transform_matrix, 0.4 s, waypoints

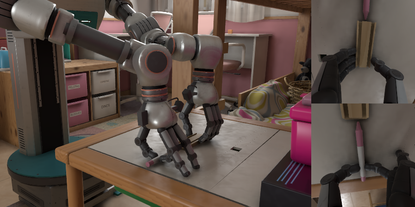R 694 -197 123, 9 0 -100, 100 0 9, 7, tips 0 -15 129, 23 83 143, 0 10 130, -23 86 142. L 693 -17 141, 0 -11 -99, -100 3 -1, 36, tips 0 28 145, 23 -25 146, 0 -26 147, -23 -26 146. Camera 1080 -713 422, -59 77 -24, 79 61 0
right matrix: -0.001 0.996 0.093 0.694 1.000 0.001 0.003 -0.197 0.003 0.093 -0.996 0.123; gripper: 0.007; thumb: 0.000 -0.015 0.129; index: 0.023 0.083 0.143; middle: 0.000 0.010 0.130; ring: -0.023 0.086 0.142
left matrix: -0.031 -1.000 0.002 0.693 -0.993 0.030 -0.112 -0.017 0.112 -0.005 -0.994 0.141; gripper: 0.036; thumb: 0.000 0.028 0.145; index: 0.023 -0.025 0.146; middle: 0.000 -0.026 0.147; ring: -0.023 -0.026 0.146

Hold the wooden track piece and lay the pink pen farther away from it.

right matrix: -0.002 0.996 0.090 0.694 1.000 0.002 0.001 -0.198 0.001 0.090 -0.996 0.121; gripper: 0.004; thumb: 0.000 -0.014 0.128; index: 0.023 0.082 0.143; middle: 0.000 0.008 0.130; ring: -0.023 0.087 0.142
left matrix: -0.031 -1.000 0.001 0.693 -0.993 0.030 -0.112 -0.017 0.112 -0.005 -0.994 0.140; gripper: 0.021; thumb: 0.000 0.022 0.144; index: 0.023 -0.022 0.146; middle: 0.000 -0.021 0.146; ring: -0.023 -0.023 0.146
